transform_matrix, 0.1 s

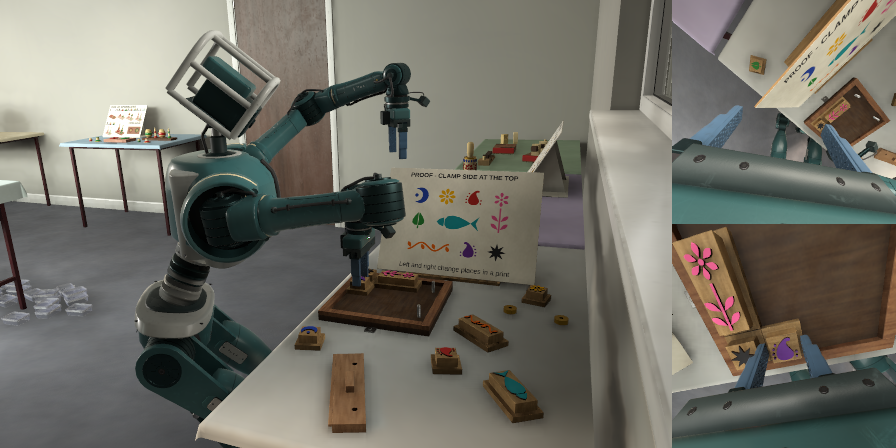R 348 -25 51, 0 0 -100, -49 -87 0, 46. L 503 211 324, 0 0 -100, 0 -100 0, 110. Base. Camera 145 -1306 580, 11 95 -29, 99 -13 -4
right matrix: 0.871 -0.491 -0.001 0.348 -0.491 -0.871 0.000 -0.025 -0.001 0.001 -1.000 0.051; gripper: 0.046
left matrix: 1.000 0.000 0.000 0.503 0.000 -1.000 0.000 0.211 0.000 0.000 -1.000 0.324; gripper: 0.110
base: 0.000 0.000 0.000

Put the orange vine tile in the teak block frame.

right matrix: 0.867 -0.499 -0.001 0.350 -0.499 -0.867 0.000 -0.027 -0.001 0.001 -1.000 0.071; gripper: 0.054
left matrix: 1.000 0.001 0.001 0.503 0.001 -1.000 0.000 0.211 0.001 0.000 -1.000 0.324
